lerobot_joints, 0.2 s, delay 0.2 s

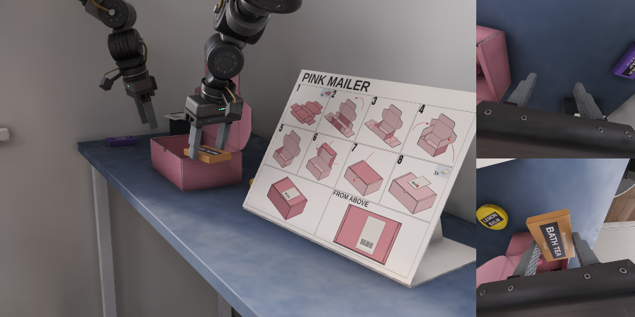R joints 65 24 -97 90 -56 -14 62, 479 -90 102, 1 31 -95, -100 4 1, 55. L joints 75 35 -113 81 -44 -14 118, 578 295 93, 23 -6 -97, 26 96 0, 65. Torso joints 931. Base. Camera -247 -1058 406, 62 74 -26, 76 -64 -1
{"right_j1.pos": 65.3, "right_j2.pos": 23.8, "right_j3.pos": -96.5, "right_j4.pos": 90.2, "right_j5.pos": -56.2, "right_j6.pos": -14.4, "right_j7.pos": 61.5, "right_grip.pos": 50, "left_j1.pos": 75.0, "left_j2.pos": 35.5, "left_j3.pos": -113.3, "left_j4.pos": 81.1, "left_j5.pos": -44.2, "left_j6.pos": -14.3, "left_j7.pos": 118.4, "left_grip.pos": 59, "t1.pos": 931.4, "forward.pos": 0.0, "left.pos": 0.0, "turn_left.pos": 0.0}

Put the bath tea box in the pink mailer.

{"right_j1.pos": 67.0, "right_j2.pos": 8.0, "right_j3.pos": -96.0, "right_j4.pos": 73.1, "right_j5.pos": -57.2, "right_j6.pos": -11.7, "right_j7.pos": 62.9, "right_grip.pos": 48, "left_j1.pos": 74.5, "left_j2.pos": 43.8, "left_j3.pos": -117.6, "left_j4.pos": 74.7, "left_j5.pos": -36.9, "left_j6.pos": -5.7, "left_j7.pos": 106.7, "left_grip.pos": 59, "t1.pos": 930.9, "forward.pos": 0.1, "left.pos": 0.0, "turn_left.pos": 0.0}
